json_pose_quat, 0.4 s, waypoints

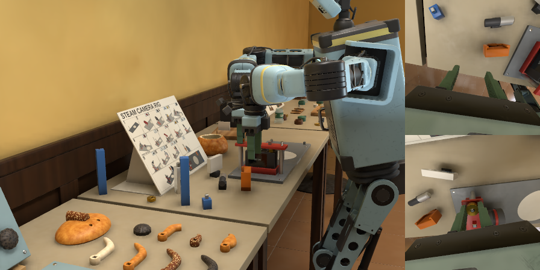R 391 47 978, 0 0 -100, -14 -99 0, 25. L 334 307 998, -1 0 -100, -25 -97 0, 59. Base. Camera 294 1717 1376, 14 -97 -22, -99 -14 -2
{"right": {"position": [0.391, 0.047, 0.978], "rotation": [0.001, -0.998, 0.068, 0.000], "gripper": 0.025}, "left": {"position": [0.334, 0.307, 0.998], "rotation": [0.002, 0.992, -0.127, -0.005], "gripper": 0.059}, "base": [0.000, 0.000, 0.000]}

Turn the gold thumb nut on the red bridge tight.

{"right": {"position": [0.391, 0.047, 0.979], "rotation": [0.001, -0.959, 0.285, 0.000], "gripper": 0.000}}
